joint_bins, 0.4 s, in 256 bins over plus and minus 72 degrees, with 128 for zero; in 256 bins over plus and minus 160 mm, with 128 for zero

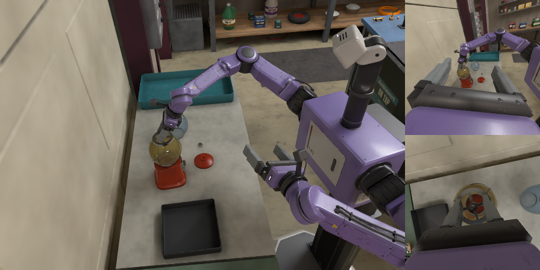R joints 130 59 48 91 68 72 26, 629 -401 280, 49 -13 -86, -27 -96 0, 46. L joints 147 68 59 118 21 -48 101, 413 78 559, 7 -99 -7, -92 -4 -38, 94. Torso joints 840. Base. Camera 735 632 1222, -19 -70 -69, -95 32 -6

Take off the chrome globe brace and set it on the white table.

128 128 128 128 128 128 128 1 128 128 128 128 128 128 128 255 128 128 128 128
